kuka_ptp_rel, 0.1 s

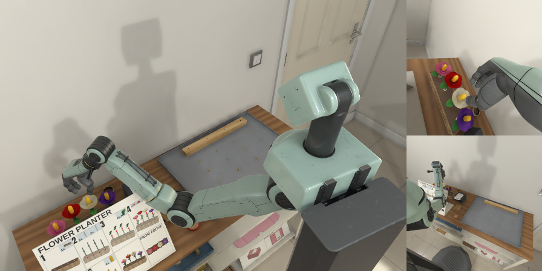R joints -48 46 88 0 -96 -3, 548 540 250, 3 -1 -100, 64 77 1, 35, tips 19 29 149, 31 84 150, 8 83 150, -13 49 80. Torso joints 635. Base. Camera -337 438 1215, 68 -30 -67, -41 -91 -1

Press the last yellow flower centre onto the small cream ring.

PTP_REL {A1 0.12, A2 2.53, A3 -2.60, A4 0.62, A5 -0.65, A6 0.39}
GRIP(48.3)
